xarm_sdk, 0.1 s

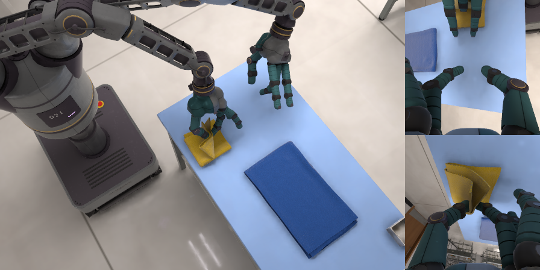R 546 483 877, 34 -15 -93, 1 99 -15, 1, tips 0 -18 233, 37 124 232, 0 12 234, -37 124 232. L 495 765 925, 22 -50 -84, -97 0 -25, 49, tips 0 40 231, 37 -164 206, 0 -37 234, -37 -161 209. Camera 1093 176 2396, -34 17 -93, 54 84 -5
right.set_servo_cartesian([546.4, 483.5, 876.5, -170.7, 19.7, -177.4])
right.set_gripper_position(6)
right.move_thumb(0.0, -17.8, 233.1)
right.move_index(36.8, 124.2, 231.8)
right.move_middle(0.0, 11.9, 234.1)
right.move_ring(-36.8, 124.1, 232.2)
left.set_servo_cartesian([494.9, 764.5, 925.4, -163.1, -29.0, -98.4])
left.set_gripper_position(208)
left.move_thumb(0.0, 40.1, 231.5)
left.move_index(36.8, -164.5, 206.4)
left.move_middle(0.0, -37.4, 234.5)
left.move_ring(-36.8, -161.4, 209.3)

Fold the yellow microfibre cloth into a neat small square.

right.set_servo_cartesian([546.3, 487.3, 869.9, -170.9, 19.7, -177.0])
right.set_gripper_position(0)
right.move_thumb(0.0, -1.4, 226.0)
right.move_index(36.9, 124.9, 231.6)
right.move_middle(0.0, -9.9, 224.8)
right.move_ring(-36.9, 124.6, 232.5)
left.set_servo_cartesian([494.7, 764.3, 925.5, -163.1, -29.2, -98.4])
left.set_gripper_position(211)
left.move_thumb(0.0, 40.5, 231.4)
left.move_index(36.9, -164.4, 206.5)
left.move_middle(0.0, -37.9, 234.6)
left.move_ring(-36.9, -164.4, 206.3)
